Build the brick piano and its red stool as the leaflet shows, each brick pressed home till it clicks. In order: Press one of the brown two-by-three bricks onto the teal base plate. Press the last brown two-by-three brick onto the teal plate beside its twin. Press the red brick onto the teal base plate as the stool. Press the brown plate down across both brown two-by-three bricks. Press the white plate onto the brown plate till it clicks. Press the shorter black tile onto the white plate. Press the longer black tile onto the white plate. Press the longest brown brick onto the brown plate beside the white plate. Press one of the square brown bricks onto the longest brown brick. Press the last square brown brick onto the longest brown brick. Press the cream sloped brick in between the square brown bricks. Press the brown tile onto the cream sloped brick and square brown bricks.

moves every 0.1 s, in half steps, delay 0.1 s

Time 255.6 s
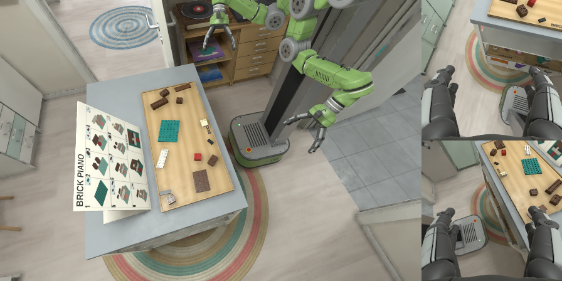C561 R514652469501572431400506505126t518426647i518574647m482574647r482426647e584633502 L595665348453584472450501587126t518574647i518426647m482426647r482574647e591628431

R497504494 L498504496
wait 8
R497506494502500500500
R487518495509496505500t500506500i500494500m500494500r500506500
R476532497515490510500t500512500i500489500m500489500r500511500
R468542497522484514500t500511500i500489500m500489500r500511500
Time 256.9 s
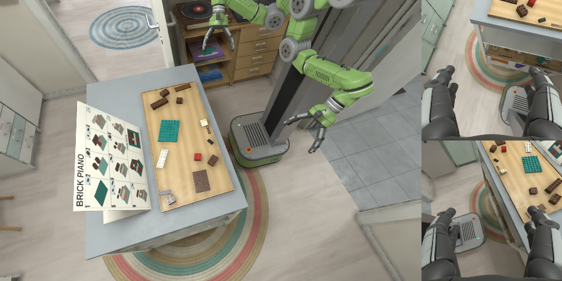C561 R512655469501576435400502501119t518433647i518567647m482567647r482433647e582634503 L595665348453584472450501587126t518574647i518426647m482426647r482574647e591628432

R462544498526482517500t500509499i500490499m500490499r500510499
R459542496526482519500t500506500i500489500m500489500r500511500
R459540496526482519500t500505500i500489500m500489500r500511500
R461538496524482520500t500505500i500488500m500488500r500512500
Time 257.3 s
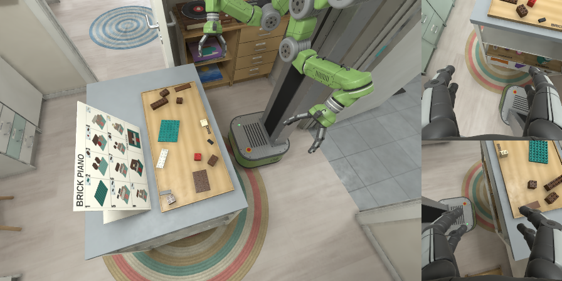C561 R504664470498587451401490486095t518443647i518554647m482554647r482446647e576634503 L594665348453584472450501587126t518574647i518426647m482426647r482574647e591628432

R461536496524482520500t500507500i500489498m500489498r500511498
R461530496524482520500t500508500i500489493m500489493r500511493
R459528496524482522500t500508500i500488487m500488487r500512487
R459526496524482522500t500509497i500488486m500488486r500512486
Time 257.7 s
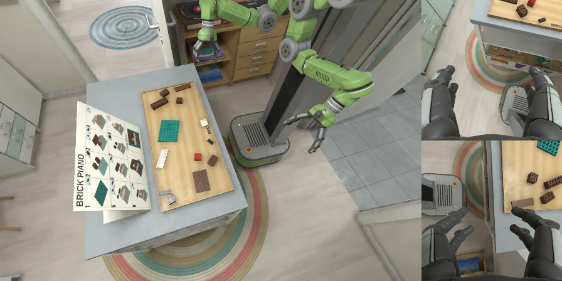C561 R495671470490594467407480470070t518452647i518538640m482538640r482462640e572635501 L595665348453584472450501587126t518574647i518426647m482426647r482574647e591628431

R459520494524480520500t500509493i500496493m500496493r500504493
R461518494524480520500t500509491i500496496m500496496r500504496
R461516494524482520500t500510488
R461514494524482520500t500510494i500497498m500497498r500503498
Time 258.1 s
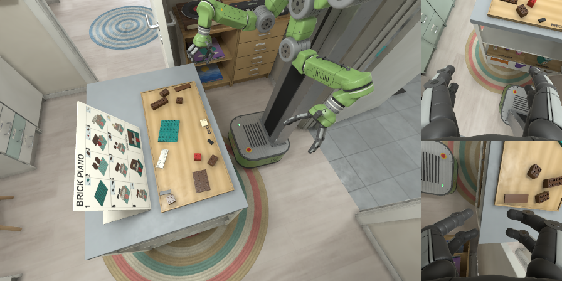C561 R486675470480596482416474452050t518465637i518531631m482531631r482469631e569635500 L595665348453584472450501587126t518574647i518426647m482426647r482574647e591628432

R461512496522480520500t500508501i500489495m500489495r500511495
R461508496522480522500t500497502i500499500m500499500r500501500
R463506496524482522500t500499496i500502501m500502501r500498501
R463504496524482522500t500500496i500502501m500502501r500498501
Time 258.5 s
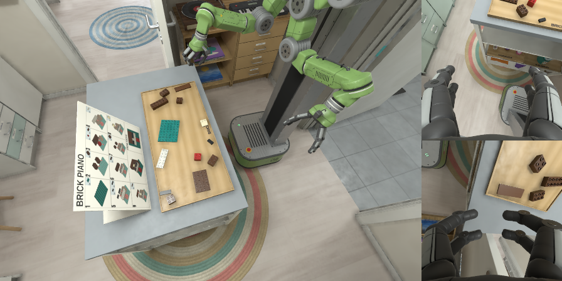C561 R478677470467594495429472435043t518468635i518527630m482527630r482473630e567636498 L595665348453584472450501587126t518574647i518426647m482426647r482574647e591628431

R461502496524482520500t500502496i500503501m500503501r500497501
R464500498524482520500t500501498
R466498498524482522500
R466494498524482522500i500501500m500501500r500499500
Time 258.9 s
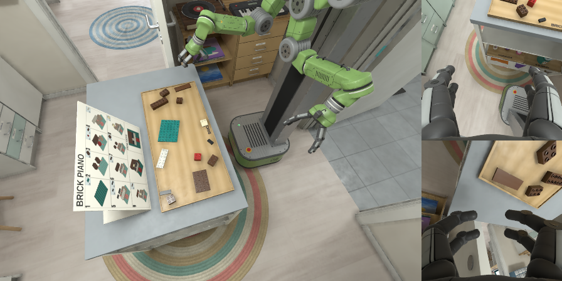C561 R470676470453588507443475421044t518470631i518530631m482530631r482470631e566636496 L595665348453584472450501587126t518574647i518426647m482426647r482574647e591628431

R466492500524482522500
R468492499524482520500
R470490499524482520500
R472488499524482522500
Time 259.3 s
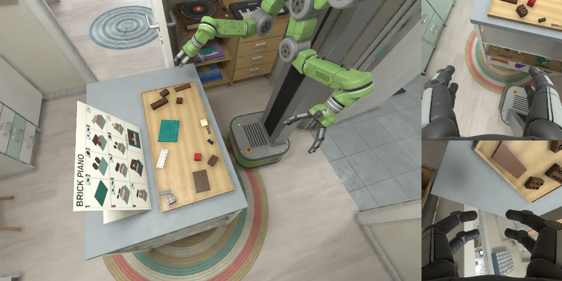C561 R462673471438577515458484411044t518470631i518530631m482530631r482470631e566637496 L595665348453584472450501587126t518574647i518426647m482426647r482574647e591628432

R472488499524482522500
R474486499526482519500
R476484498526482519500
R476482500526482519500
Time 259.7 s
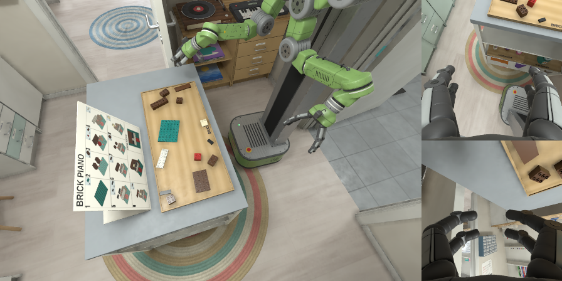C561 R456669471425564519473496404044t518470631i518530631m482530631r482470631e568638496 L595665348453584472450501587126t518574647i518426647m482426647r482574647e591628432

R478482500526482519500
R482482498524484520500
R484482498524482520500
R486484497526482519500
